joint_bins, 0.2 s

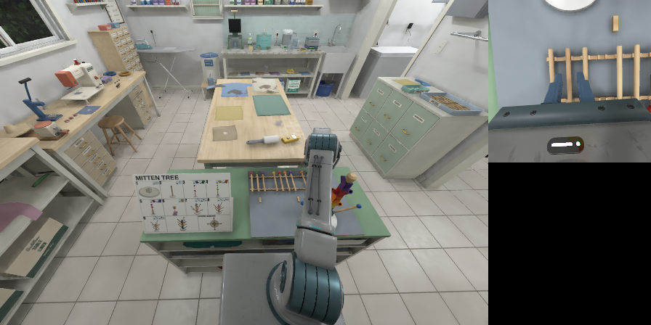R joints 16 69 -12 57 1 78 -26, 589 -250 875, -44 0 -90, -5 100 2, 24. Torso joints 591. Base. Camera 4 149 1603, 69 -1 -72, -1 -100 0

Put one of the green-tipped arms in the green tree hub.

128 130 127 126 129 127 133 55 128 128 128 128
